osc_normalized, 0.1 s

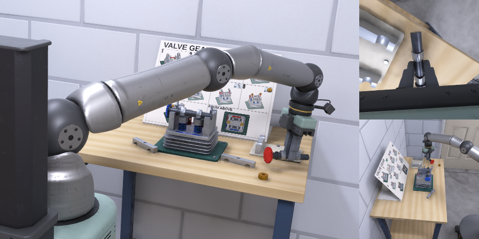R 616 -412 41, -6 8 -99, -81 -58 0, 17. Camera -808 -461 545, 92 24 -29, 28 -96 8

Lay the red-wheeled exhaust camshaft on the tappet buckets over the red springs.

[0.017, 0.084, 0.130, -0.003, -0.004, -0.037, 1.00]
